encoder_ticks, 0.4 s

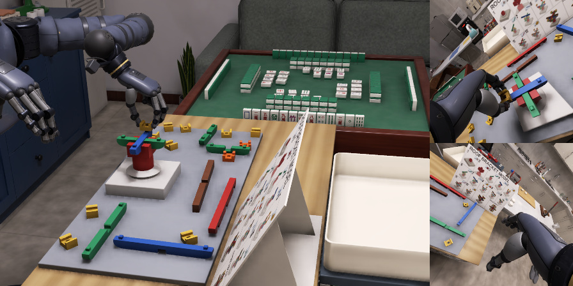R joints 92 78 -51 123 87 -98 43, 424 -334 329, 0 0 -100, 100 0 0, 96, tips 15 -12 123, 21 106 124, 4 106 125, -13 107 122, -28 104 102. L joints 85 44 -80 133 52 -97 88, 461 128 161, 4 0 -100, -100 -8 -4, 25, tips 15 -26 124, 24 -66 126, 6 -67 125, -10 -43 56, -22 -42 51. Torso joints 610. Camera 1033 -1199 743, -26 87 -41, 96 28 -2
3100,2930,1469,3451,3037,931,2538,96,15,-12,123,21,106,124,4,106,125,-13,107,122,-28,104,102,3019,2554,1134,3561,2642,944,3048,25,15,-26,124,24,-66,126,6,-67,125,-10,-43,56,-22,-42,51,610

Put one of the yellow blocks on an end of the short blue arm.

3100,2930,1469,3451,3037,931,2538,96,15,-12,123,21,106,124,4,106,125,-13,107,122,-28,104,102,3013,2550,1128,3562,2632,941,3058,11,17,-39,121,23,-59,124,6,-62,124,-11,-44,55,-21,-41,51,610
